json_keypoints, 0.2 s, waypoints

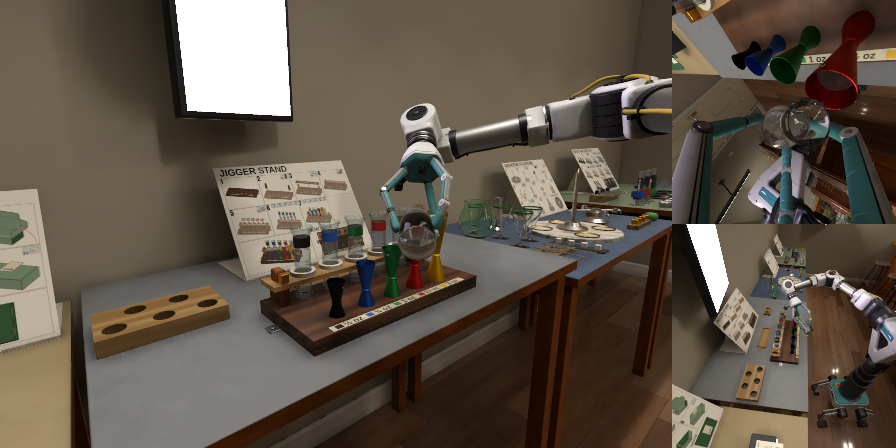R 472 -205 168, -45 65 -62, -76 -64 -11, 51, tips 0 -43 201, 21 17 201, -19 16 202. Base. Camera 145 302 308, 71 -67 -21, -69 -73 -3
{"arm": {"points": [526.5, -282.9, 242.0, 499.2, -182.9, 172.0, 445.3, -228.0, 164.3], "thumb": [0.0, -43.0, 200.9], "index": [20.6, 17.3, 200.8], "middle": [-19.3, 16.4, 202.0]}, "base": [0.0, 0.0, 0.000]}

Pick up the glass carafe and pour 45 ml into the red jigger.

{"arm": {"points": [525.9, -282.0, 244.5, 493.3, -187.3, 172.7, 450.6, -223.1, 166.8], "thumb": [0.0, -24.5, 197.8], "index": [10.6, 3.6, 196.8], "middle": [-9.1, 4.3, 198.5]}, "base": [-0.2, 0.0, 0.000]}
